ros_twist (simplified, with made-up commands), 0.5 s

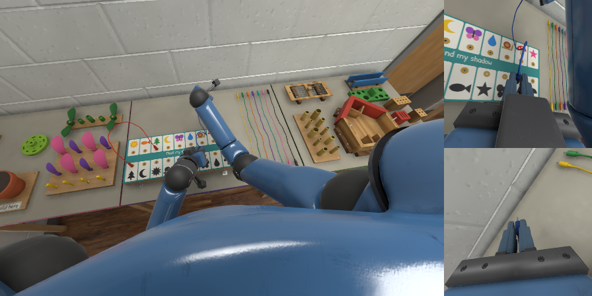R 732 -53 138, 75 -14 -64, -54 -69 -48, 11. L 410 11 151, 68 -31 -66, -11 -94 33, 11. Base. Camera 92 -13 769, 45 -9 -89, -20 -98 0

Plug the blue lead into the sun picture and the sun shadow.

right_twist: {linear: {x: -0.126, y: 0.234, z: 0.090}, angular: {x: 0.73, y: 0.34, z: -0.41}}
right_gripper: {position: 0.000}
left_twist: {linear: {x: 0.024, y: 0.143, z: 0.051}, angular: {x: -0.27, y: -0.29, z: 0.46}}
left_gripper: {position: 0.000}
cmd_vel: {linear: {x: 0.000, y: 0.000}, angular: {z: 0.000}}
